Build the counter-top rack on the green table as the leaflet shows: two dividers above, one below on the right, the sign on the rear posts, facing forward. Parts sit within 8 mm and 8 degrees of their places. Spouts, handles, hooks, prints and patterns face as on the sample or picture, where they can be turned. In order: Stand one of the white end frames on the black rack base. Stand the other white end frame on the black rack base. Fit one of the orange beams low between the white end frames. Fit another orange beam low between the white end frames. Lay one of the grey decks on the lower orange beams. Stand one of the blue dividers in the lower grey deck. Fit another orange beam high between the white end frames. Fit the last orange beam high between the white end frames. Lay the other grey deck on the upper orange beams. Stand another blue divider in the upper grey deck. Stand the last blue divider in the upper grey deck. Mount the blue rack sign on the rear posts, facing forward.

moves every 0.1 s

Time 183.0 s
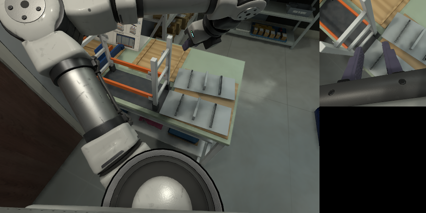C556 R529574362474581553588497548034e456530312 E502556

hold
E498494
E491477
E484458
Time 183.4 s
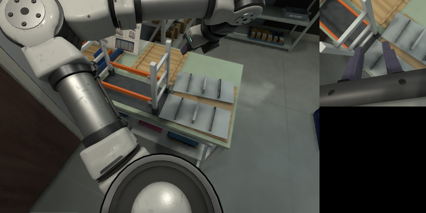C554 R527575362473581552587497549034e454531311 E501554

E481451
E486463
hold
hold
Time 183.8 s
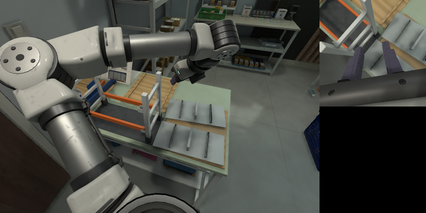C545 R519578361470581551584497554034e450534305 E498545

hold
hold
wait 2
R502506498
R505515496500502500500
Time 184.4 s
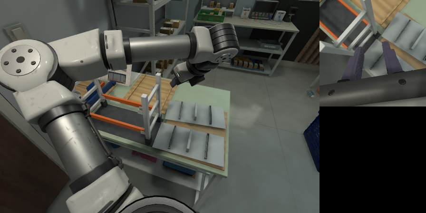C545 R519580360470581551584497554034e450534305 E498545

R509529493500507500500
R512539491501511501500
R514545490501515501500
R515545491501518501500
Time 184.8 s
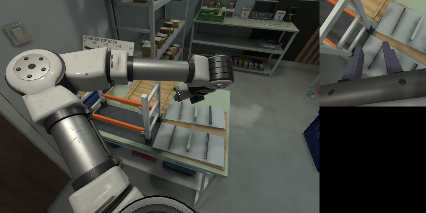C545 R524593357476580555590498543034e449539308 E498545

R515545491501519500500
R514544491501519500500
R514543490501519500500
R514543490501519500500
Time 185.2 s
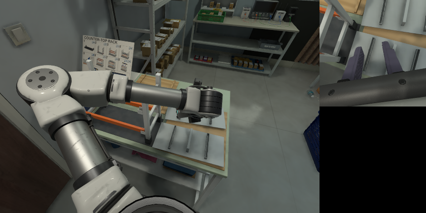C545 R530613353493579561599498514034e446548310 E498545

R514544490501519501500
R514544490501519501500
R514544489501519501500
R513543489501519500500
